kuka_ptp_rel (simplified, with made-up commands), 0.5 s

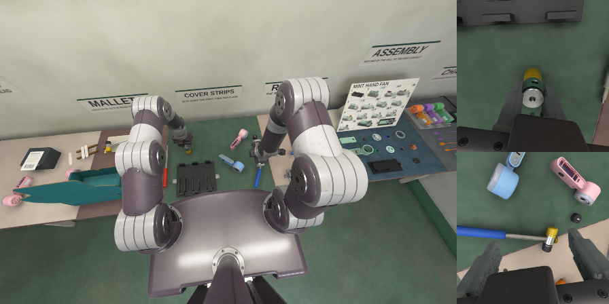R joints 0 7 63 109 -1 -20 -92, 364 -189 171, 36 0 -93, 93 4 36, 94. L joints -1 66 15 75 0 24 169, 511 178 69, 0 0 -100, 22 98 0, 28. Torso joints 848. Base. Camera 8 -8 905, 47 -6 -88, -12 -99 0

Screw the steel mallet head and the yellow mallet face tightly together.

R: PTP_REL {A1 -0.01, A2 0.12, A3 -0.06, A4 -0.15, A5 0.01, A6 0.13, A7 0.00}
L: PTP_REL {A1 -0.08, A2 2.66, A3 -0.25, A4 -2.37, A5 -0.01, A6 -0.01, A7 0.09}
L: GRIP(0.0)
